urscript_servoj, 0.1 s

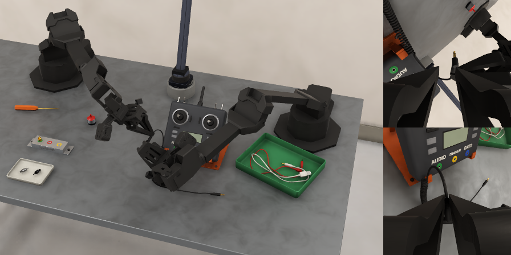R joints 48 42 53 37 66 57, 387 62 131, -18 62 -76, 37 76 53, 4. L joints 26 59 41 69 112 -158, 429 94 120, -76 -59 -26, 24 -64 73, 17. Camera 1545 668 1233, -71 -29 -64, -36 93 -2
servoj([0.8392, 0.7345, 0.9180, 0.6429, 1.1549, 0.9936]) # right
rq_move(238) # right
servoj([0.4534, 1.0368, 0.7191, 1.1975, 1.9478, -2.7565]) # left
rq_move(189) # left

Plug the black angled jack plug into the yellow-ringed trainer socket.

rq_move(255) # right
